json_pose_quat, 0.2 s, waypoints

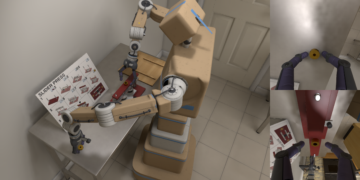R 335 11 156, 11 43 -90, -97 26 0, 58, tips 0 -38 146, 0 37 147. L 473 448 5, 0 0 -100, 1 100 0, 38, tips 0 27 146, 0 -27 147. Base. Camera 3 922 1200, 19 -62 -76, -96 -29 0
{"right": {"position": [0.335, 0.011, 0.156], "rotation": [0.179, -0.592, 0.773, 0.140], "gripper": 0.058, "thumb": [0.000, -0.038, 0.146], "index": [0.000, 0.037, 0.147]}, "left": {"position": [0.473, 0.448, 0.005], "rotation": [0.000, -0.007, -1.000, 0.001], "gripper": 0.038, "thumb": [0.000, 0.027, 0.146], "index": [0.000, -0.027, 0.147]}, "base": [0.000, 0.000, 0.000]}

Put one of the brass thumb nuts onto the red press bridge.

{"right": {"position": [0.342, 0.003, 0.173], "rotation": [0.189, -0.564, 0.792, 0.136], "gripper": 0.060, "thumb": [0.000, -0.039, 0.146], "index": [0.000, 0.038, 0.147]}, "left": {"position": [0.472, 0.448, 0.006], "rotation": [-0.001, -0.007, -1.000, 0.001], "gripper": 0.029, "thumb": [0.000, 0.022, 0.146], "index": [0.000, -0.022, 0.147]}}
